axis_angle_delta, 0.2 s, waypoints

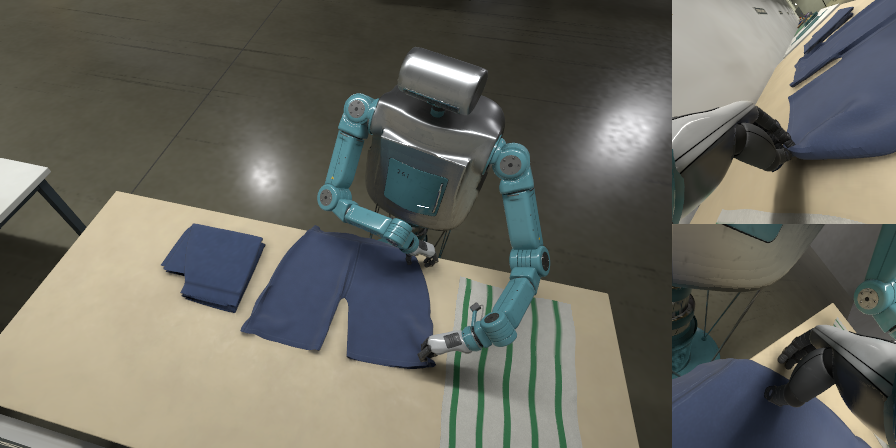R 273 107 835, 1 -2 -100, -52 86 -2, 41, tips 15 19 125, 21 75 125, 4 75 125. L 566 247 864, 16 -20 -97, -61 75 -25, 0, tips 9 -44 122, 21 -51 124, 3 -57 125. Base. Camera 1009 187 1951, -53 -29 -80, -49 87 1

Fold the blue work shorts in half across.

right position: 0.1 -0.2 -0.3; rotation: -0.77 -0.64 0.02 0.7; gripper: 1.1; thumb: 0.1 2.2 -0.5; index: -0.1 -1.5 -0.3; middle: 0.0 -0.7 -0.2
left position: 0.0 0.0 0.0; rotation: -0.02 0.15 -0.99 0.1; thumb: 0.9 -2.5 -1.2; index: -0.2 1.7 -0.9; middle: 0.2 1.2 -0.6
base: 0.0 0.0 0.0
